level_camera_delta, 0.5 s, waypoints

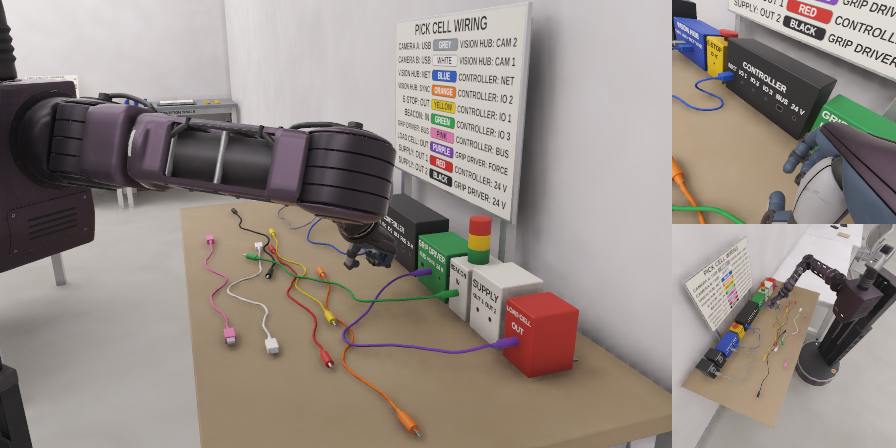R 40 364 905, -24 91 33, 82 0 57, 11, tips 15 23 91, 15 57 91, 6 37 63, -8 34 56, -18 33 50. Base. Camera 417, -1 30 95, 100 2 0

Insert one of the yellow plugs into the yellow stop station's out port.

R500500500500500500499t500500500m500500499l500500500 B549600461
